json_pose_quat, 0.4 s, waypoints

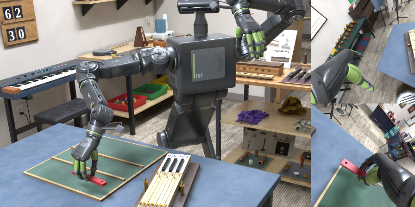R 415 -617 875, -2 -2 -100, 58 -81 1, 17, tips 16 30 125, 21 61 126, 5 62 125, -10 40 66, -22 39 60. L 427 -4 1251, 0 0 -100, -100 0 0, 96, tips 15 12 123, 21 -106 124, 4 -106 125, -13 -107 122, -28 -104 102. Base. Camera 1712 -742 1556, -91 27 -32, 30 95 -5
{"right": {"position": [0.415, -0.617, 0.875], "rotation": [0.007, 0.952, 0.305, -0.013], "gripper": 0.017, "thumb": [0.016, 0.030, 0.125], "index": [0.021, 0.061, 0.126], "middle": [0.005, 0.062, 0.125], "ring": [-0.010, 0.040, 0.066], "little": [-0.022, 0.039, 0.060]}, "left": {"position": [0.427, -0.004, 1.251], "rotation": [0.000, 0.707, -0.707, -0.001], "gripper": 0.096, "thumb": [0.015, 0.012, 0.123], "index": [0.021, -0.106, 0.124], "middle": [0.004, -0.106, 0.125], "ring": [-0.013, -0.107, 0.122], "little": [-0.028, -0.104, 0.102]}, "base": [0.000, 0.000, 0.000]}

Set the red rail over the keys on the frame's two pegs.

{"right": {"position": [0.415, -0.617, 0.903], "rotation": [0.006, 0.952, 0.306, -0.013], "gripper": 0.002, "thumb": [0.017, 0.046, 0.120], "index": [0.020, 0.051, 0.123], "middle": [0.004, 0.056, 0.123]}}
